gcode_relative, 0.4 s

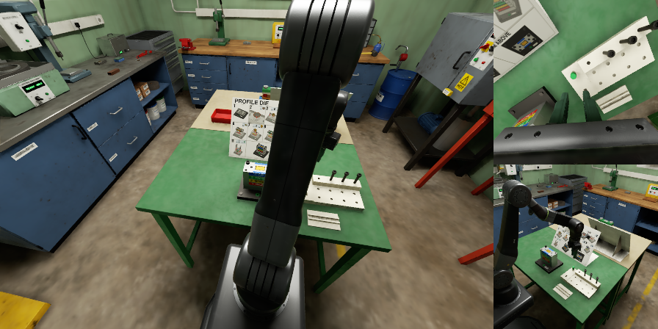R 500 -149 1041, -1 1 -100, -47 -88 0, 24. Base. Camera -88 15 1538, 70 13 -70, 18 -98 0

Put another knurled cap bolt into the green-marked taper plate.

G91 G1 X9.9 Y-73.9 Z-23.9 A0.0 B0.0 C32.2 S23.8
